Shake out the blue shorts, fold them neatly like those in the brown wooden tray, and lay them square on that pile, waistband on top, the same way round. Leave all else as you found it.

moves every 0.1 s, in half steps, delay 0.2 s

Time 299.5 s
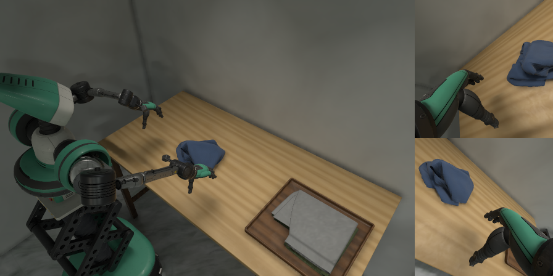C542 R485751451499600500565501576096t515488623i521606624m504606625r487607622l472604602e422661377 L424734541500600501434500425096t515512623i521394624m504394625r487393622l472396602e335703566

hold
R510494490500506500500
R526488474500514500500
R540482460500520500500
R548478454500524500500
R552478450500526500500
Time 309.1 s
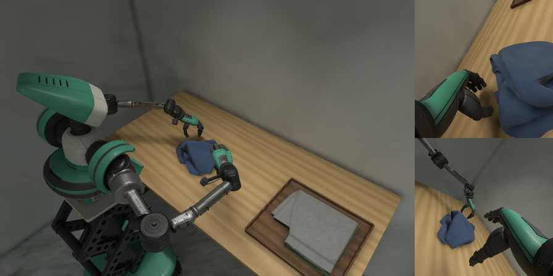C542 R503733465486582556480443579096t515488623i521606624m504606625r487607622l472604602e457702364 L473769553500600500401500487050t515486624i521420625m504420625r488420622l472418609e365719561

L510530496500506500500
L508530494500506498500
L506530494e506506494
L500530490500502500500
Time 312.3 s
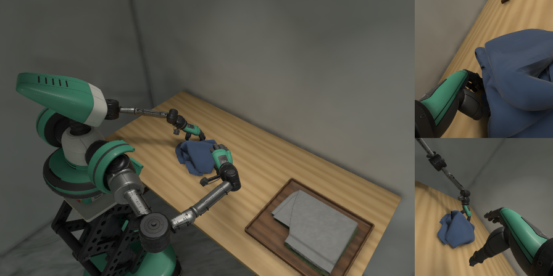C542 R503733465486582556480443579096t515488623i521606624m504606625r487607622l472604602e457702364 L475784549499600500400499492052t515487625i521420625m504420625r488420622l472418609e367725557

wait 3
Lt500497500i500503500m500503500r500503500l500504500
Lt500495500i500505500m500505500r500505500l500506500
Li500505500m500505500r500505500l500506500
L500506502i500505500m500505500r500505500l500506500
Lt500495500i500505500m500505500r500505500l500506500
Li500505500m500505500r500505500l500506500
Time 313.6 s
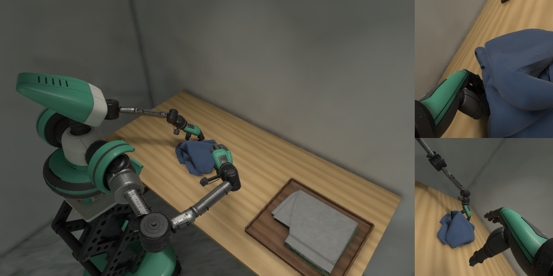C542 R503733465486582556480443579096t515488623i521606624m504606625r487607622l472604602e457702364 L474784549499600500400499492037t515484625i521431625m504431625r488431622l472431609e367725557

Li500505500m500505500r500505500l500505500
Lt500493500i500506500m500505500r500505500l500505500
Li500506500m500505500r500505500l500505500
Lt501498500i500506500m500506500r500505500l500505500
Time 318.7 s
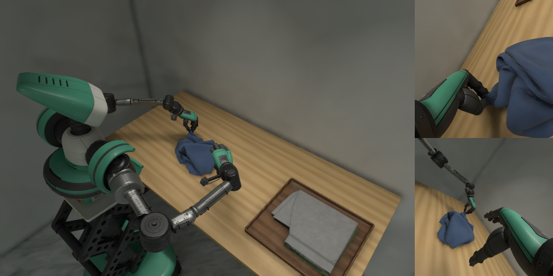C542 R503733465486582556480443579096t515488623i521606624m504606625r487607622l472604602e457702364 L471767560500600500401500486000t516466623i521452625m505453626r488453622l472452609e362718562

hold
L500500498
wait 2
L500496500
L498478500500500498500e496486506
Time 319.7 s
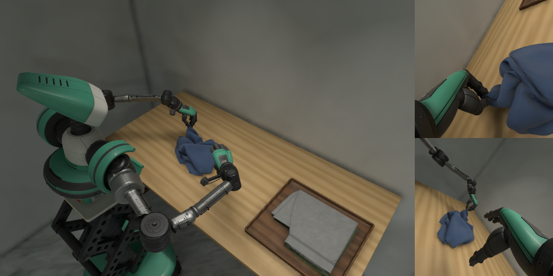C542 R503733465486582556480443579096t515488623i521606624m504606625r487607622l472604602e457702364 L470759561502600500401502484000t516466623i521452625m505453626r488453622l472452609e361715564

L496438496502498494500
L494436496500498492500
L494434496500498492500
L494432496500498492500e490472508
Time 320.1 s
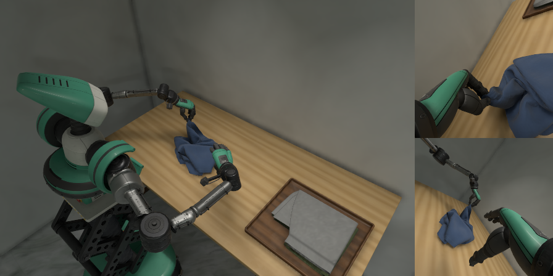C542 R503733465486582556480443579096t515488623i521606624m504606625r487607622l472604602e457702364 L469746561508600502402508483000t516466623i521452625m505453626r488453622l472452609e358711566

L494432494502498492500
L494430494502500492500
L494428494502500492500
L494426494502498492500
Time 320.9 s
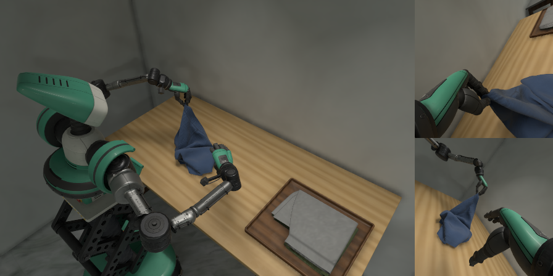C542 R503733465486582556480443579096t515488623i521606624m504606625r487607622l472604602e457702364 L467717558519598504404520481000t516466623i521452625m505453626r488453622l472452609e355701568

L492422490502498490500e498468500
L492422488502498490500e498472500
L492420488502498490500
L490422488502500490500
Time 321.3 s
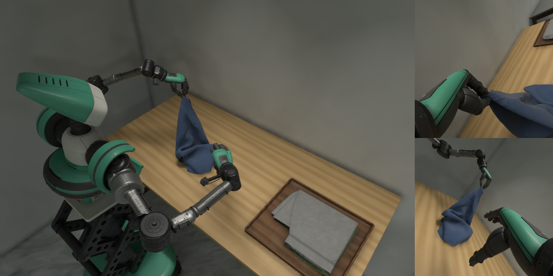C542 R503733465486582556480443579096t515488623i521606624m504606625r487607622l472604602e457702364 L466704557525597505405526480000t516466623i521452625m505453626r488453622l472452609e354697568

L490422486502500490500
L492422486502500490500
L492422484502498490500
L490422486502498490500
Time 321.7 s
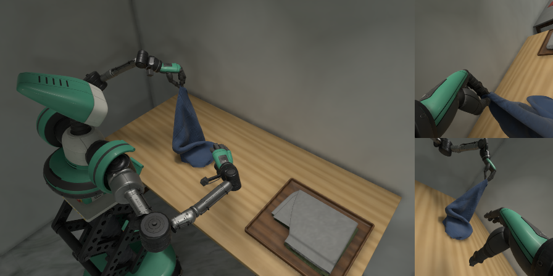C542 R503733465486582556480443579096t515488623i521606624m504606625r487607622l472604602e457702364 L465687554533594507408533481000t516466623i521452625m505453626r488453622l472452609e354690567

L490424484502498490500e500466494
L490426484502498490500e502462492
L490426484502498490500
L490426484502500490500
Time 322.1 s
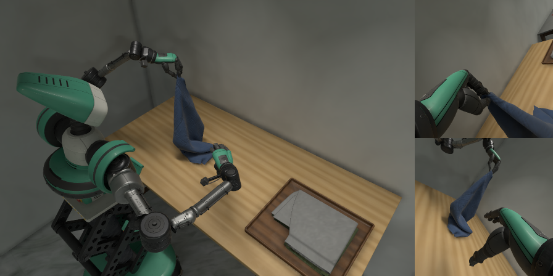C542 R503733465486582556480443579096t515488623i521606624m504606625r487607622l472604602e457702364 L463673551538592509410539480000t516466623i521452625m505452626r488453622l472452609e355685567

L492428482502500490500
L492430482502500490500
L490432484502498492500
L490432482502498492500
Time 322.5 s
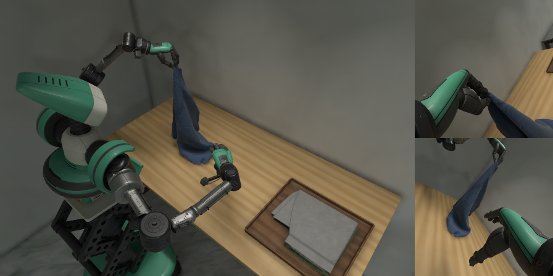C542 R503733465486582555480443579096t515488623i521606624m504606625r487607622l472604602e457702364 L462659548544589510413546480000t516466623i521452625m505452626r488453622l472452609e356679565

L490434482502498490500
L490438482502500492500
L490440484502500492500e500468486
L490442484502500492500
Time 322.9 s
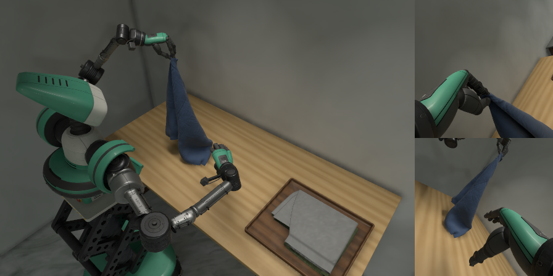C542 R503733465486582556480443579096t515488623i521606624m504606625r487607622l472604602e457702364 L460644544550586512417551480000t516465623i521452625m505453626r488453622l472452609e358672562

L492444484502498492500
L492444484502498492500
L492452486502498494500
L494470490500500496500
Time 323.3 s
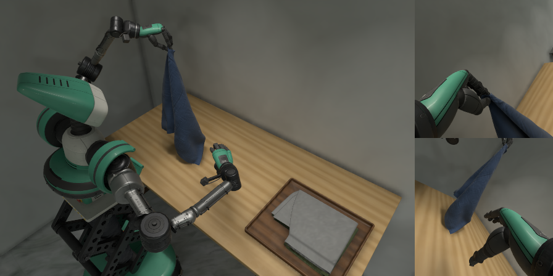C542 R503733465486582555480443579096t515488623i521606624m504606625r487607622l472604602e457702364 L459634542554583514419555480000t516465623i521452625m505453626r488453622l472452609e358667559

L496486496
hold
hold
hold
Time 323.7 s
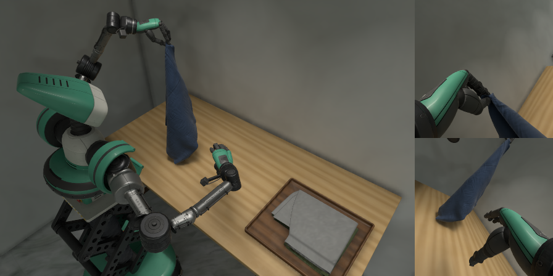C542 R503733465486582556480443579096t515488623i521606624m504606625r487607622l472604602e457702364 L458629540556582514420557480000t516465623i521452625m505453626r488453622l472452609e359664557

hold
hold
hold
hold
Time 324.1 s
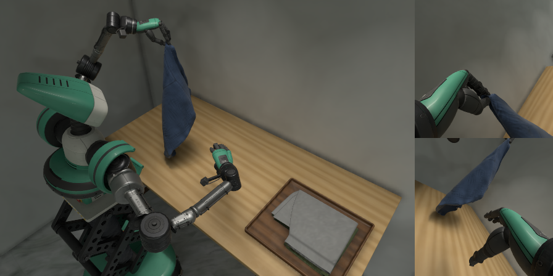C542 R503733465486582556480443579096t515488623i521606624m504606625r487607622l472604602e457702364 L458629540556582514421557480000t516465623i521452625m505453626r488453622l472452609e359664558

hold
hold
hold
hold
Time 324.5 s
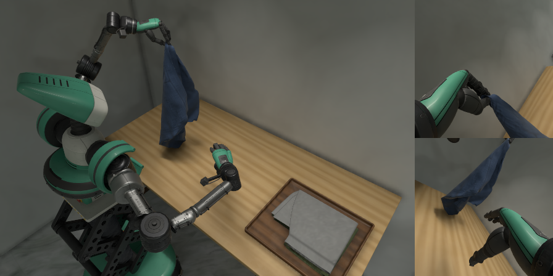C542 R503733465486582556480443579096t515488623i521606624m504606625r487607622l472604602e457702365 L458629540556582514421557480000t516465623i521452625m505453626r488453622l472452609e359664558

hold
hold
hold
hold
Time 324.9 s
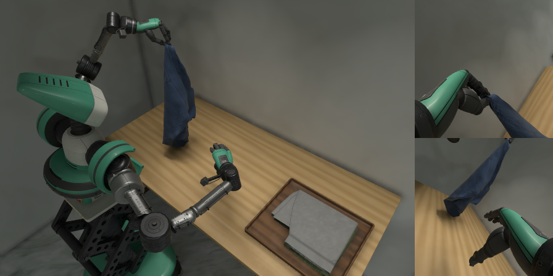C542 R503733465486582556480443579096t515488623i521606624m504606625r487607622l472604602e457702364 L458629540556582514421557480000t516465623i521452625m505453626r488453622l472452609e359664558

hold
hold
hold
hold
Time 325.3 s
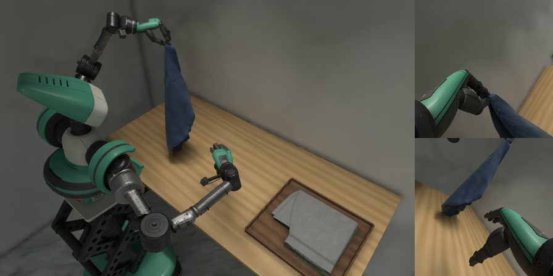C542 R503733465486582556480443579096t515488623i521606624m504606625r487607622l472604602e457702364 L458629540556582514421557480000t516465623i521452625m505453626r488453622l472452609e359664558

hold
hold
hold
hold
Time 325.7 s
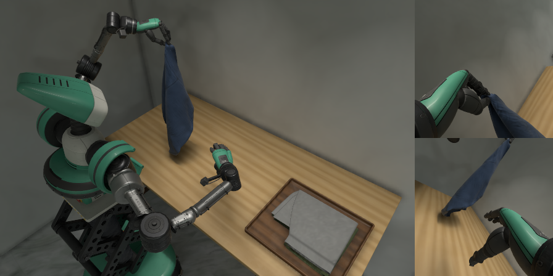C542 R503733465486582556480443579096t515488623i521606624m504606625r487607622l472604602e457702364 L458629540556582514421557480000t516465623i521452625m505453626r488453622l472452609e359664558

hold
hold
hold
hold
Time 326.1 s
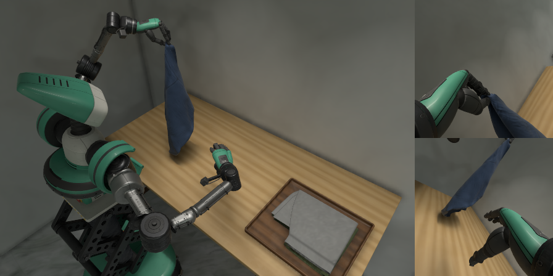C542 R503733465486582556480443579096t515488623i521606624m504606625r487607622l472604602e457702364 L458629540556582514421557480000t516465623i521452625m505453626r488453622l472452609e359664558

hold
hold
hold
hold
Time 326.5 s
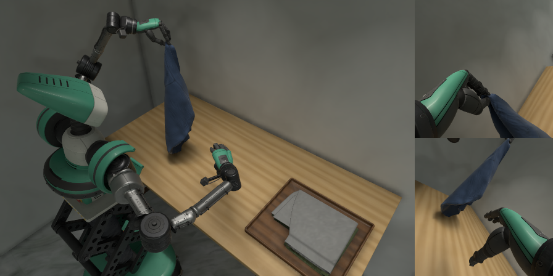C542 R503733465486582556480443579096t515488623i521606624m504606625r487607622l472604602e457702364 L458629540556582514421557480000t516465623i521452625m505453626r488453622l472452609e359664558

hold
hold
hold
hold
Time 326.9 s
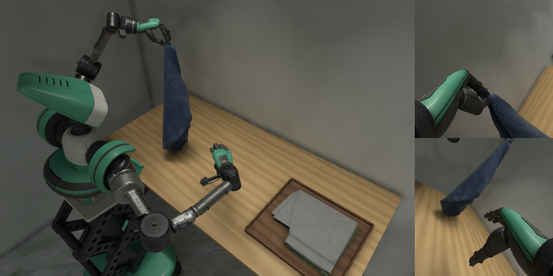C542 R503733465486582556480443579096t515488623i521606624m504606625r487607622l472604602e457702364 L458629540556582514421557480000t516465623i521452625m505453626r488453622l472452609e359664558

hold
hold
hold
hold
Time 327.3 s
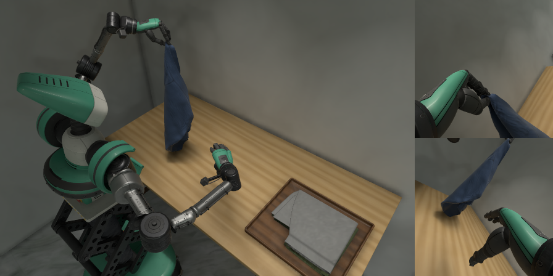C542 R503733465486582556480443579096t515488623i521606624m504606625r487607622l472604602e457702364 L458629540556582514421557480000t516465623i521452625m505453626r488453622l472452609e359664558

hold
hold
hold
hold
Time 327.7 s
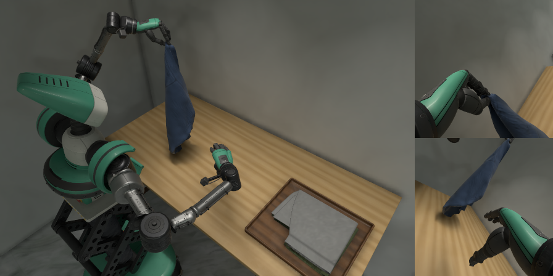C542 R503733465486582556480443579096t515488623i521606624m504606625r487607622l472604602e457702364 L458629540556582514421557480000t516465623i521452625m505453626r488453622l472452609e359664558

hold
hold
hold
hold
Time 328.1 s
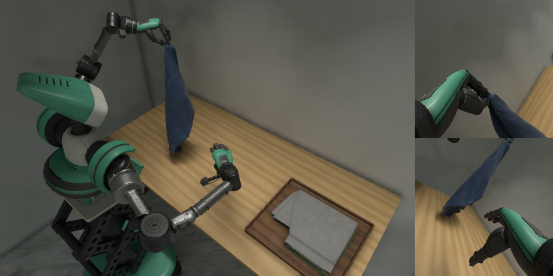C542 R503733465486582556480443579096t515488623i521606624m504606625r487607622l472604602e457702364 L458629540556582514421557480000t516465623i521452625m505453626r488453622l472452609e359664558

hold
hold
hold
hold
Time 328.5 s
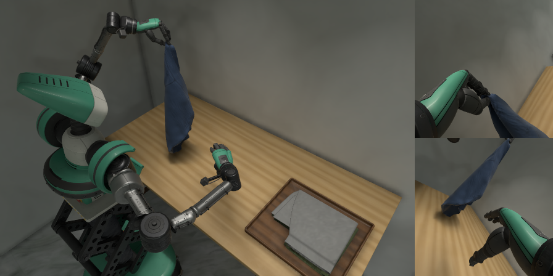C542 R503733465486582556480443579096t515488623i521606624m504606625r487607622l472604602e457702364 L458629540556582514421557480000t516465623i521452625m505453626r488453622l472452609e359664558

hold
hold
hold
hold
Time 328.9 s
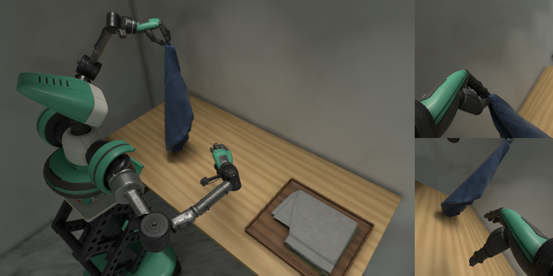C542 R503733465486582556480443579096t515488623i521606624m504606625r487607622l472604602e457702364 L458629540556582514421557480000t516465623i521452625m505453626r488453622l472452609e359664558

hold
hold
hold
hold
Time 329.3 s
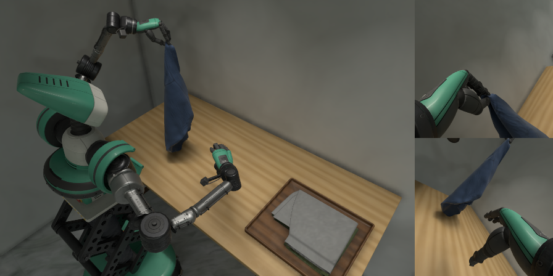C542 R503733465486582556480443579096t515488623i521606624m504606625r487607622l472604602e457702364 L458629540556582514421557480000t516465623i521452625m505453626r488453622l472452609e359664558

hold
hold
hold
hold
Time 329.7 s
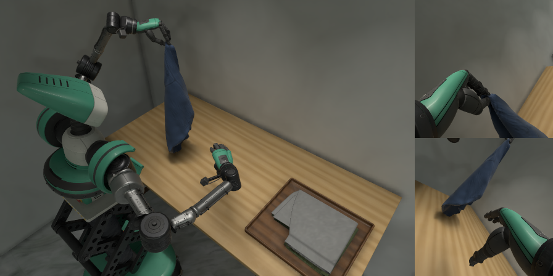C542 R503733465486582556480443579096t515488623i521606624m504606625r487607622l472604602e457702364 L458629540556582514421557480000t516465623i521452625m505453626r488453622l472452609e359664558

hold
hold
hold
hold
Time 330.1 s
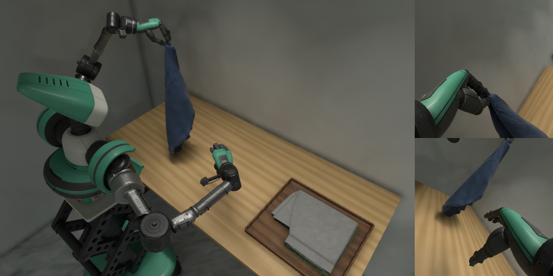C542 R503733465486582556480443579096t515488623i521606624m504606625r487607622l472604602e457702364 L458629540556582514421557480000t516465623i521452625m505453626r488453622l472452609e359664558

hold
hold
hold
hold
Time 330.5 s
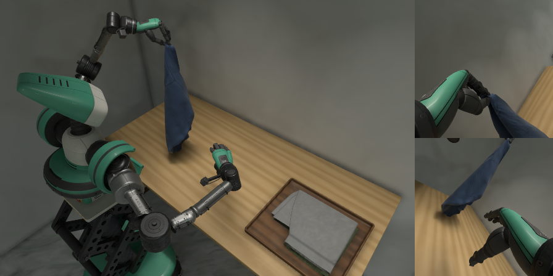C542 R503733465486582556480443579096t515488623i521606624m504606625r487607622l472604602e457702364 L458629540556582514421557480000t516465623i521452625m505453626r488453622l472452609e359664558

hold
hold
hold
hold
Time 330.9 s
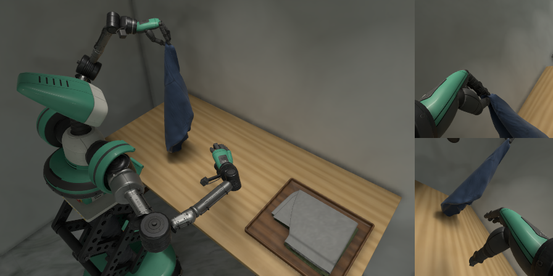C542 R503733465486582556480443579096t515488623i521606624m504606625r487607622l472604602e457702364 L458629540556582514421557480000t516465623i521452625m505453626r488453622l472452609e359664558

hold
hold
hold
hold
